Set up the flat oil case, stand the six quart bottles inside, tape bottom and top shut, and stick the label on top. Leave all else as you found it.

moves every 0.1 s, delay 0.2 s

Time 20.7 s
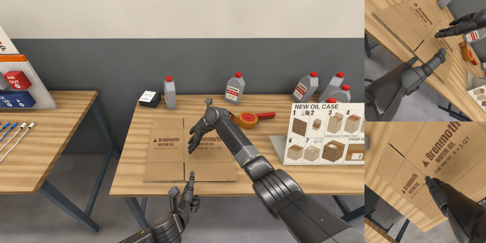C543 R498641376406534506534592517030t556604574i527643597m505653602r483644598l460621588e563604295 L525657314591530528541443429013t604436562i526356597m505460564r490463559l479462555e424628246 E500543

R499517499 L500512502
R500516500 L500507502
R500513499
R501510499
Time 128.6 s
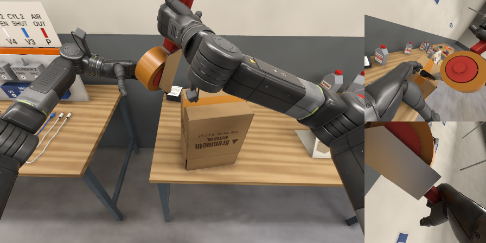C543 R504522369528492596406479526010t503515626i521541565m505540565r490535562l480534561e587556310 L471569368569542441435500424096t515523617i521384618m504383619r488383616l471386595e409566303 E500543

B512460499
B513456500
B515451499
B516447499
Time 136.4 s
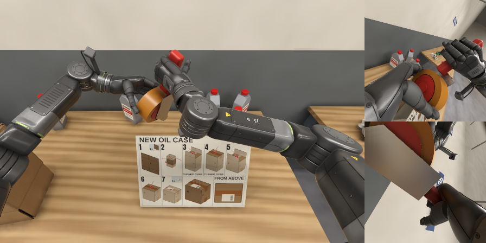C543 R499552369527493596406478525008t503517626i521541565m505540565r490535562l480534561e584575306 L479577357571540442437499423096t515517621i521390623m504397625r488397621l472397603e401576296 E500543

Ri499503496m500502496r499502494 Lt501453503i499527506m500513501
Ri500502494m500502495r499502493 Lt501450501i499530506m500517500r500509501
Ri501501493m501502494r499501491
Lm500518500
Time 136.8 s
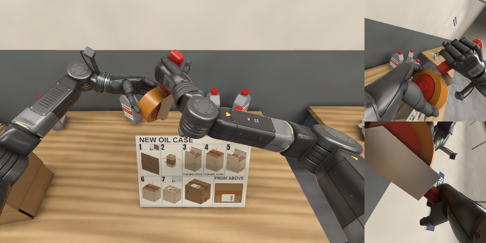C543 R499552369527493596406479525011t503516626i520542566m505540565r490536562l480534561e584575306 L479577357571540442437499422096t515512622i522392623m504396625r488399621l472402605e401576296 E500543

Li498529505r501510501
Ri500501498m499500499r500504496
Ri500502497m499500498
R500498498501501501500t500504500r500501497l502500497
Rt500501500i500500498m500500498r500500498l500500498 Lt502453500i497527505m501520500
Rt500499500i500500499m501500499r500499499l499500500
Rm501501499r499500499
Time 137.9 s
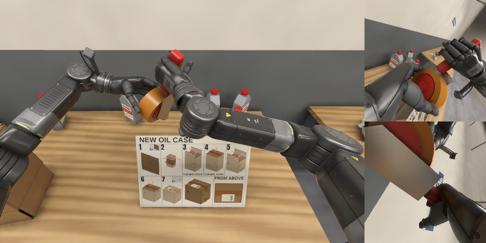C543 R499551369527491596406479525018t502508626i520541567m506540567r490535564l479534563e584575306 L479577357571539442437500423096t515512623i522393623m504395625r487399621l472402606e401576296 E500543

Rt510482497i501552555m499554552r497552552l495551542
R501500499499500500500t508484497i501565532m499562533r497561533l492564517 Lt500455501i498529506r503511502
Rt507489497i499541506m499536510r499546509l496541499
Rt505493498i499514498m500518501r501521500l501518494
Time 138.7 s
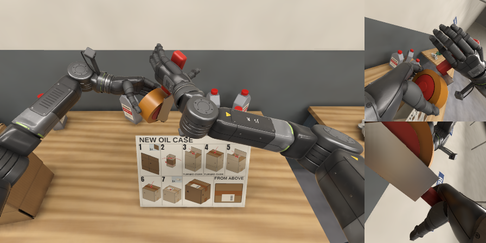C543 R499551369527492596406479525096t518483621i521603625m504606626r488605622l472602603e584575306 L479577357571539442437498422096t516511623i521393624m503396625r486400622l472402606e401576296 E500543

Rt498503501 Lt498456500r504510501
Rt498504501
R500499497t498503501
R497499492t499502501
R493499484
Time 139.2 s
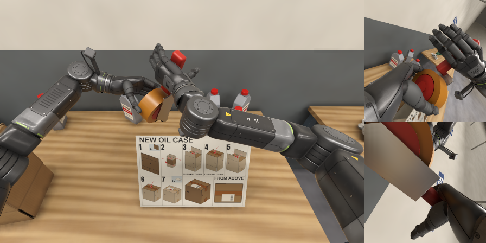C543 R499551369527492596406479525096t516486622i521604625m504606626r488606622l472602603e584575306 L479577357571540442437498422096t515510623i521394624m503396625r486399622l472402606e401576296 E500543

R487499474t499502500
R483500466
R481500461
R484497462499501501500t500499500e476504504 L500496500500500501500
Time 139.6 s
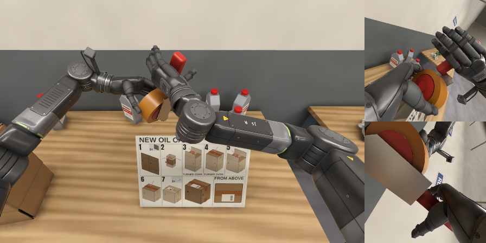C543 R496552364527492596406479525096t515488623i521604625m504607626r488606622l472602603e582576307 L479577357571540441437499423096t514510623i522394624m504396625r487399622l472402606e401576296 E500543

R492490468497502504500e478499505 L497492502500499502500
R503480476495504507500 L491488506501497505500e496485503
R517470485491506510500 L482483512503495509500e493477503
R529464491489507513500 L472481519504493513500t500457501i496527505m501521501
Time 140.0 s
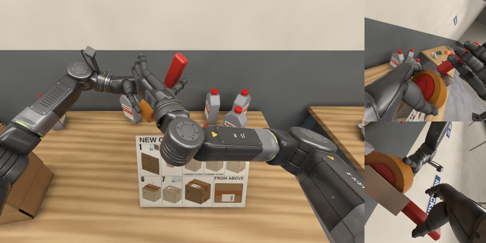C543 R490551351528494596406477526096t515488623i521604625m504607626r488606622l472603603e573578308 L479577357570540442437498423096t514510623i522394624m504395625r487398622l472402606e401575296 E500543

R539468494487507514500 L466488523505492514500
R545475494487508514500 L465500524505491516500
R550484493487508514500 L468515522506490516500
R552491491488508515500 L473527518506490517500
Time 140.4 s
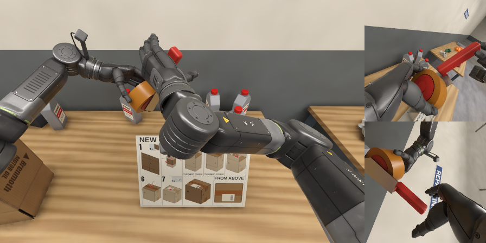C543 R499540347535512593413468537096t515488623i521604625m504607626r488606622l472603603e571574310 L469572364568553449444493418096t513510623i521394624m503396625r487398622l472402606e399566297 E500543

R553495490488508515500 L479539513505490517500
R554496489487508515500e519502494 L484545510505490517500
R555496487486508515500 L486550508506490517500t502456501i496526505m502521500r504511502
R554496486487508514500 L488549507506491517500e493506492
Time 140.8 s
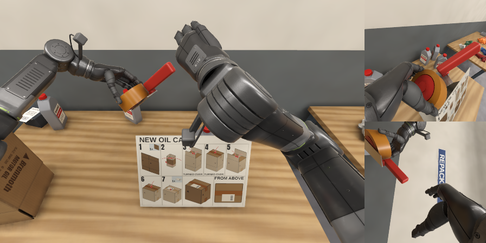C543 R518537344539534585424459551096t515488623i521604625m504607626r488606622l472603603e577575309 L458582372560570462457488410096t514512623i521394624m503396626r487399622l472402606e397564296 E500543

R553497485487508514500e542480491 L488550507506491517500e495506494
R552497484487509514500e563463483 L489548508505491517500e497506496
R554496482487509515500e570459475 L489549507505490517500t499458501i496528505e501509498
R555496480486508515500e563469467 L490549507506490517500e502509499
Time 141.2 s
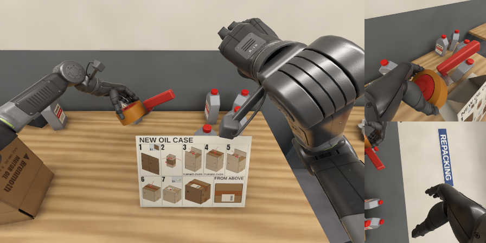C543 R538537339538556574438457565096t515488623i521604625m504607626r488606622l472603603e586574306 L452603376547585474472486405096t516510623i521393624m503396626r487399622l472402606e394567293 E500543

R553497479486508515500e559476460 L488551507506490517500e505510502
R551498478486508515500e557479452 L488550508506490517500
R548500477487508515500e555481443 L488551508506490517500t498457501i496527505r505509501
R546505477487507515500e552485433 L489551508506490517500
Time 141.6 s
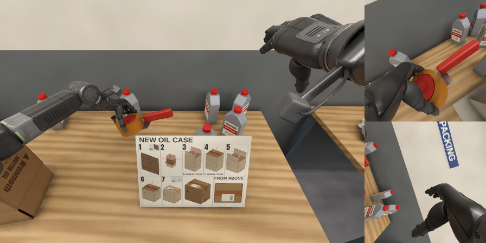C543 R558537332533574558454459579096t515488623i521604625m504607626r488606622l472603603e611560294 L446623380529595485487489401096t516512623i521393624m503396626r487399622l472402606e394570292 E500543

R543514479486507515500e546490426 L489550507505491516500
R539523480486507515500e537495423 L490546506505492515500
R534530482487507514500e529495419 L493539504504494511500t497457501
R529533483488507513500e522480409 L496531503502496507500
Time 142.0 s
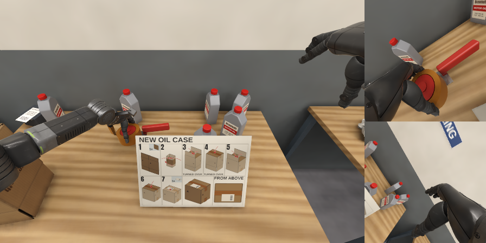C543 R575539323522588541470466589096t515488623i521604625m504607626r488606622l472603603e631554270 L441643384509599494502494400096t516512623i521393624m503396626r487399622l472402606e399576295 E500543

R526533484489507512500e512459401 L497521501501498503500
R525533484489507512500 L498512500
R520528487491506511500 L499505499t496457501
R515521490493504509500
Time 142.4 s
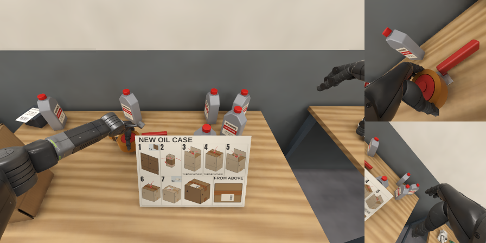C543 R586552317509597524484477596096t515488623i521604625m504607626r488606622l472603603e639547236 L438657385498600498508498400096t516512623i521393624m503396626r487399622l472402606e404581296 E500543

R509512495 L499499500
R505505498499501502500
hold
hold
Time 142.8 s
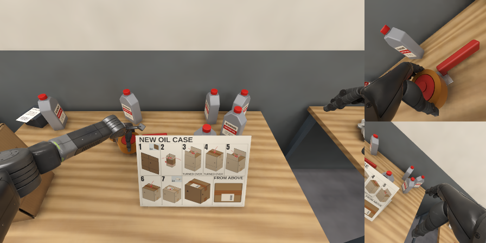C543 R592561313498599514492486599096t515488623i521604625m504607626r488606622l472603603e637536218 L438659386498600498508498400096t515512623i521393624m504396626r487399622l472402606e406583297 E500543

Lt495458501m502521500r505510501
hold
hold
R498499499 L498498500
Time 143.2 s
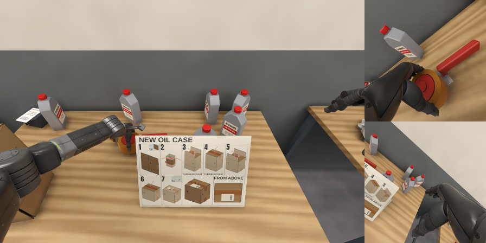C543 R593562313498599514492486599096t515488623i521604625m504607626r488606622l472603603e637536217 L438659386498600498508498400096t515512623i521393624m504396626r487399622l472402606e406583297 E500543

R497499499
hold
hold
hold
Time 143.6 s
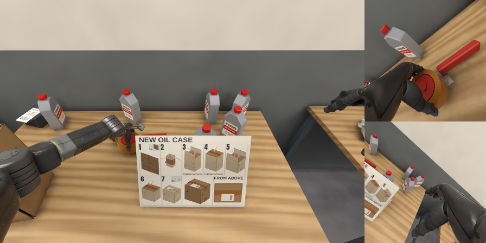C543 R592562313498599514492485599096t515488623i521604625m504607626r488606622l472603603e637536217 L438659386498600498508498400096t514512623i521393624m504396626r487399622l472402606e406583297 E500543

hold
hold
hold
hold
Lt497459502
hold
hold
hold
hold
hold
hold
hold
hold
Lt498459502i495526505
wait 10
Lt499459502i495527505
hold
hold
hold
hold
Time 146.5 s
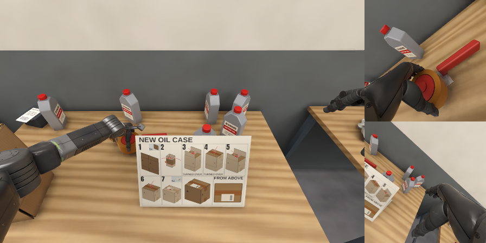C543 R592562313498599514492485599096t515488623i521604625m504607626r488606622l472603603e637536217 L438659386498600498508498400096t515512623i521393624m504396626r488399622l472402606e406583297 E500543

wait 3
L499498500
L499502500502499500500
L499506499503499499500
L499511498503499499500
L499512498503499499500
L499511499
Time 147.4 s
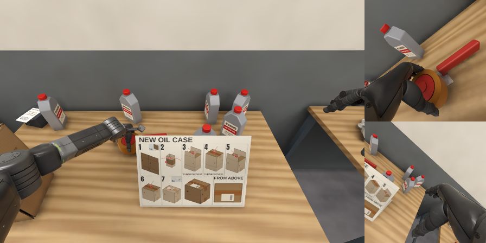C543 R592562313498599514492485599096t515488623i521604625m504607626r488606622l472603603e637536217 L438661386499600500509500400096t515512623i521393624m504396626r488399622l472402606e406584296 E500543

L500506500
L500502500
hold
L499498499
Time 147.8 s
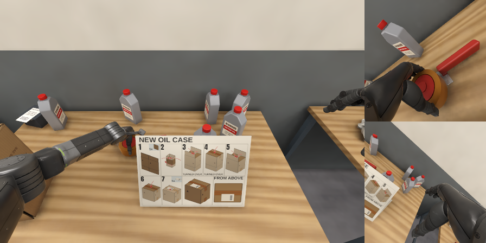C543 R592562313498599514492485599096t515488623i521604625m504607626r488606622l472603603e637536217 L438665386499600502510502400096t515512623i521393624m504396626r488399622l472402606e407586296 E500543

hold
R499499499
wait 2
L499499499t498462503i496522505m502517501r502507501
Lt498482504i498512503m501509501r502505501
Lt500501500i500501500m499500500r501500500l500499500
Li500498499m500499500r500499500
Lt501498501m500497499r500497500l500498499
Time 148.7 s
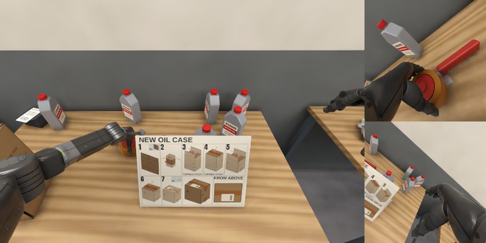C543 R592562313498599514492485599096t515488623i521604625m504607626r488606622l472603603e637536218 L438665386499600502510502400096t515514622i521392623m504396626r487399622l472402606e407587296 E500543

Li500501500m500496499r500497500l500498499
Lt501499500i500496498m500496498r500496499l500497499
Lt500505497i500492494m500492495r500492496l500490493
Lt500512493i500483488m500486491r500489494l500485489
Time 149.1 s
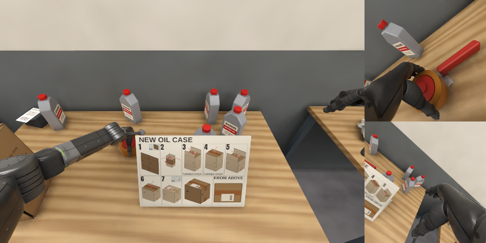C543 R592562313498599514492485599096t515488623i521604625m504607626r488606622l472603603e637536218 L437665386499600502509502400096t515518621i521393624m504393625r488396622l472399604e407587296 E500543

Lt500516488i500480484m500486490r500483489l499482486
Lt502515488m500488491r500484489l497483484
Lt499508492
Lm501493495r500493494
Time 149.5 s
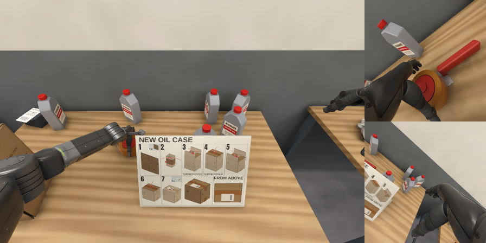C543 R592562313498599514492485599096t515488623i521604625m504607626r488606622l472603603e637536218 L437665386499600502510502400096t515532612i521374610m503378615r488380613l472384593e407587296 E500543

Lt497500499m501495496r500495496l499497496
Lt499499500
Lt501500500m500499499
hold
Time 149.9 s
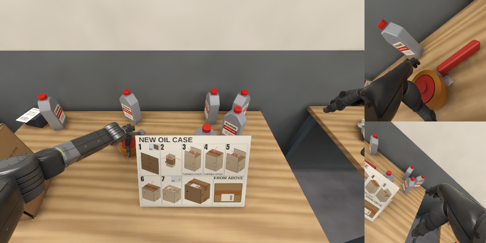C543 R592562313498599514492485599096t515488623i521604625m504607626r488606622l472603603e637536218 L437665386499600502510502400096t514537606i521370607m504370609r488370605l470376585e407587296 E500543

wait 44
Ri500502499
Rt514508502i500507497m500502499r500501500
Rt544534499i502521490m500512497r499507498l499503498
Rt558564483i504531481m500531489r498520491l497505497
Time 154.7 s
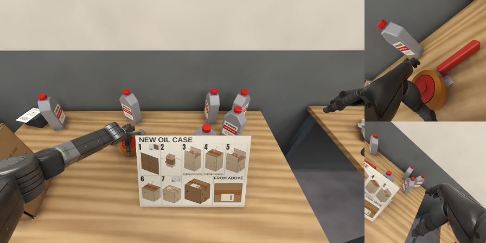C543 R592562313498599514492485599096t515488623i521604625m504607626r488606622l472603603e637536218 L437665386499600502510502400096t515537607i521370607m504370608r488369605l469376584e407587296 E500543

Rt541584462i505532476m500534485r497525486l492512491
Rt497584453m500530481r496526482l489519483
Ri502510490m500516488r497514490l492514487
Rt483524485i501505495m500508493r498510491
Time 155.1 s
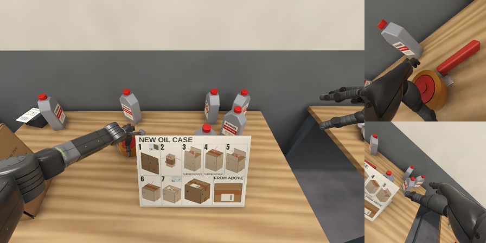C543 R592562313498599514492485599059t579564599i525635607m504640613r485630611l467610599e637536218 L437665386499600502510502400096t515537607i521370607m504370608r488369605l469376584e407587296 E500543

Rt491508495i501504496m500503497r499506494
Rt496503499l498503496
R496498500499501502500i500500499 L500494500
R493496502499502504500i500500499 L500487500
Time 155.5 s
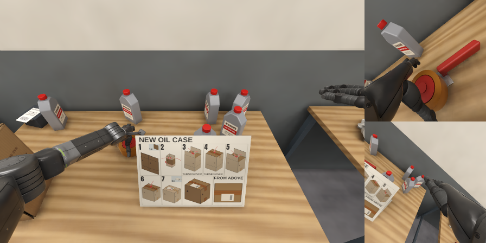C543 R592562313498599514492485599029t558603574i527641600m504653603r482644599l462619590e637536218 L437665386499600502510502400096t515537607i521370607m504370608r488369605l469376584e407587296 E500543

R487493505498504509500i500502497l499504495 L499474499
R481491507498505513500 L499464498500500499500
R477490508498506517500 L500456494500498495500
R475490509498507518500 L503455488500497491500e474480490
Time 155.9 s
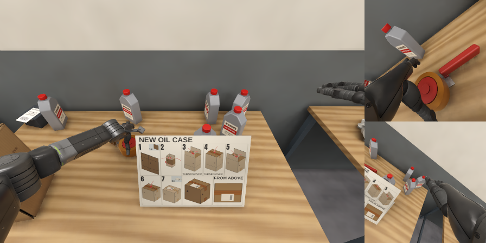C543 R589560314491599513497487599027t556604574i526640601m504653602r482645597l461620589e638538221 L438659386499600502510502400096t515537606i521370607m504370608r488369605l469376584e405585295 E500543

R475490509497508518500 L504456480500495486500
R473489509497508519500 L506456475500494482500
R473490508497507519500 L506458472499493480500
R473489507498507519500 L507458471499493480500
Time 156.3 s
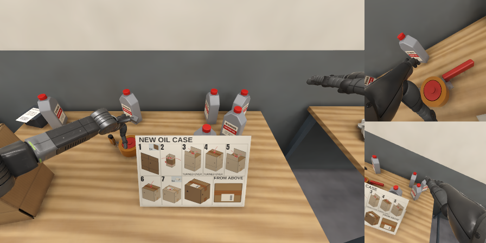C543 R579557318469594512509491599028t556604574i526640601m504653602r482645597l460620588e639544231 L439643381512599503515501401096t515537606i521370607m504370608r488369605l469376584e396578292 E500543

R473490507497508519500 L507458471499493480500
R473490507497508519500 L508458470500493479500
R472491507497508519500 L508458471500493479500e476485473
R472491507498508519500 L508458471500493479500
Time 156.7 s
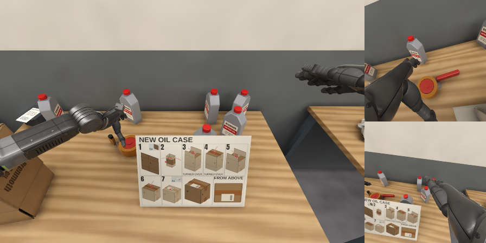C543 R568553321447584512520498598028t556604574i526641601m504653602r482645597l460621588e639550242 L443626371536593505524496403096t515537606i521370607m504370608r488369605l469376584e385574282 E500543

R472491506498508520500 L507458471500493479500
R472491506497508520500 L508459471500493479500
R471491505497508520500 L508460470500493479500
R470491504497508520500 L508459470499493479500
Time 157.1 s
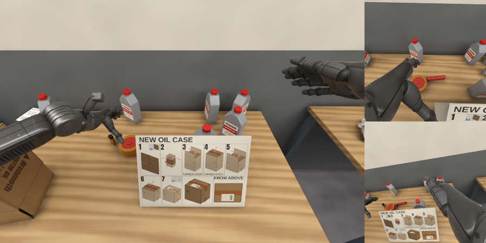C543 R557549324429569517530508595028t556604574i526641601m504653602r482645597l460621588e638556251 L447610360559580511531490406096t515537606i521370607m504370608r488369605l469376584e376569272 E500543

R471492504497508520500 L508459471500493480500
R471492504497508519500 L509460472500493480500
R470491503498508520500 L509460471500493480500
R470491503498508520500 L509460471500494480500
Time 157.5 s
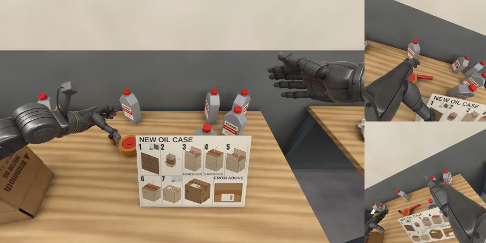C543 R545545326416549522536521591028t556604574i526641601m504653602r482645597l460621588e635560260 L451594349577562518537480409096t515537606i521370607m504370608r488369605l469376584e370564261 E500543

R471492502497507519500 L509460471500494480500
R473493502497507518500 L510460471500493480500
R478494501498506515500 L510460472500493480500
R485495500499504511500 L510463473500494481500
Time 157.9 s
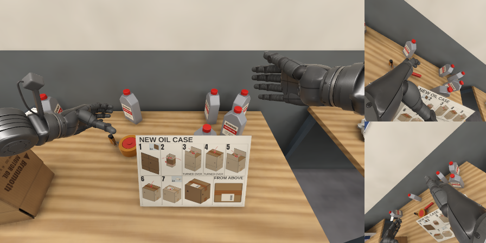C543 R534541328409528530538533586028t556604574i526641601m504653602r482645597l460621588e630565271 L455578339588540525538471412096t515537606i521370607m504370608r488369605l469376584e367558251 E500543

R493497500 L508470478500495484500
R498499500499501502500 L506479484500496489500
L504488492500498494500
R500499500
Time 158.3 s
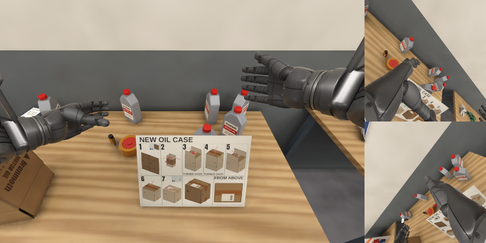C543 R528540328407516534538539584028t556604574i526641601m504653602r482645597l460621588e625569278 L458565329592519533538462416096t515537606i521370607m504370608r488369605l469376584e365552242 E500543

hold
hold
hold
hold
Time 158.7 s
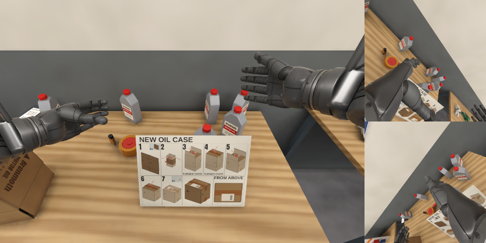C543 R528539328408516534538540584028t556604574i526641601m504653602r482645597l460621588e624569278 L459563328593516534538460416096t515537606i521370607m504370608r488369605l469376584e365551240 E500543

R501500500
R502501501 L502500500
L502500501
R502500501
hold
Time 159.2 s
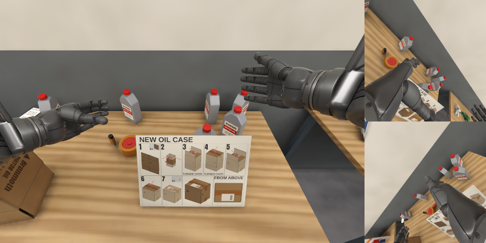C543 R528540328408517534538540584028t556604574i526641601m504653602r482645597l460621588e624569278 L459563328593516534538460416096t515537606i521370607m504370608r488369605l469376584e365551241 E500543

hold
hold
B500501500
B500505501
B499511502
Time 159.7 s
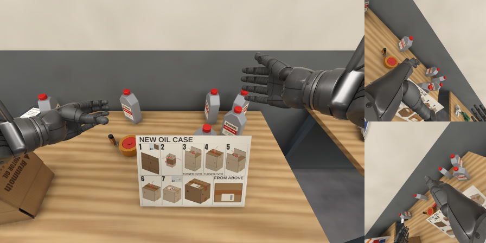C543 R529540328408517534538540584028t556604574i526641601m504653602r482645597l460621588e625569278 L459563328593516534538460416096t515537606i521370607m504370608r488369605l469376584e365552241 E500543

B498517504
B497524505
B497530506
B497537507
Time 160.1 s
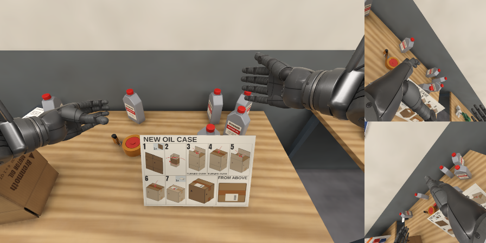C543 R528540328407516534538540584028t556604574i526641601m504653602r482645597l460621588e625569277 L459563328593516534538460416096t515537606i521370607m504370608r488369605l469376584e365552241 E500543

R498499500 B496542508
B495547509
B495551510
B494556512
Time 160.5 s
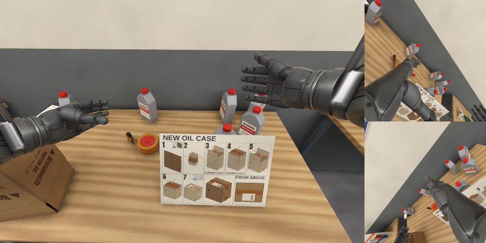C543 R528540328407517534538540584028t556604574i526641601m504653602r482645597l460621588e626569278 L459563328593516534538460416096t515537606i521370607m504370608r488369605l469376584e367552241 E500543

B494559512
B493562513
B493564513
B493566513
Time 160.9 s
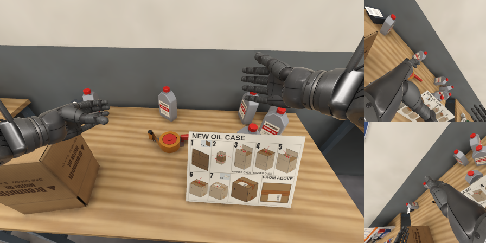C543 R529540328407516534538540584028t556604574i526641601m504653602r482645597l460621588e628569277 L459563328593516534538460416096t515537606i521370607m504370608r488369605l469376584e368552242 E500543

B493568513
B493568514
B493569514
B493567514
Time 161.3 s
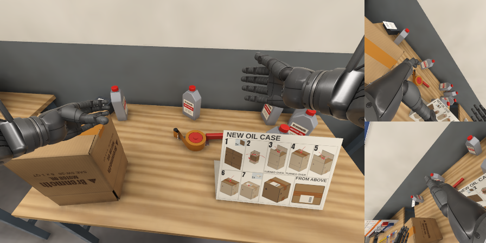C543 R529540328408517534538540584028t556604574i526641601m504653602r482645597l460621588e628569277 L459563328593516534538460416096t515537606i521370607m504370608r488369605l469376584e368552242 E500543

B493566513
B493564513
B493562512
B494559512
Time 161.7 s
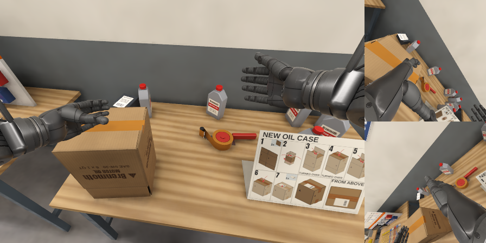C543 R529540328408517534538540584028t556604574i526641601m504653602r482645597l460621588e629569277 L459563328593516534538460416096t515537606i521370607m504370608r488369605l469376584e369552242 E500543

B495555511
B495550510
B495545509
B496540508
